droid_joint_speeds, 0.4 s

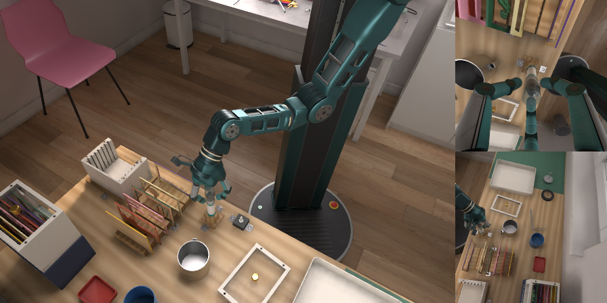R joints 69 17 84 15 -64 157, 275 -423 146, 1 0 -100, -67 74 0, 37, tips 0 -27 153, 24 14 152, -23 13 152. Torso joints 821. Base. Camera 815 -384 959, -65 2 -76, 3 100 0

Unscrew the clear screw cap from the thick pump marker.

[0.00, 0.00, 0.01, 0.00, 0.00, 0.00, 0.78, 0.000, 0.010, 0.001, -0.008, -0.004, 0.000, 0.009, -0.004, 0.001, 0.000, 0.000, 0.000, 0.000]
